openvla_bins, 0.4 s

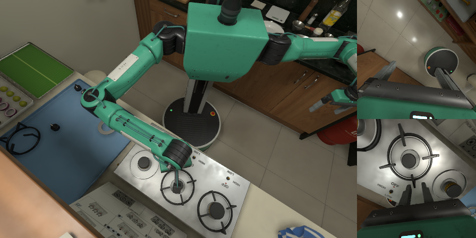R -20 202 669, -8 47 88, -97 16 -17, 28. L 671 -40 738, -7 46 89, -100 -8 -4, 110. Base. Camera 833, 7 -46 -89

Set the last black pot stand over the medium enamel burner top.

61 106 121 125 147 162 65 128 128 128 128 128 128 255 128 128 128
